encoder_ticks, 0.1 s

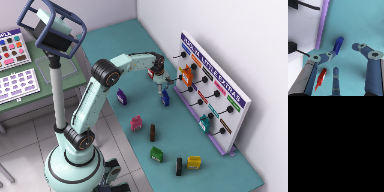R joints -18 17 91 -13 50 -144, 525 144 968, 23 -4 -97, -95 19 -23, 63, tips 0 -10 147, 47 27 146, -47 27 146. Torso joints 185. Base. Camera -35 -839 2231, 26 59 -76, 91 -42 -2
1839,2245,3084,1905,2619,410,63,0,-10,147,47,27,146,-47,27,146,185,0,0,2048

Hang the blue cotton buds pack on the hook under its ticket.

1848,2233,3117,1917,2560,298,63,0,-10,147,47,27,146,-48,27,146,185,0,0,2048
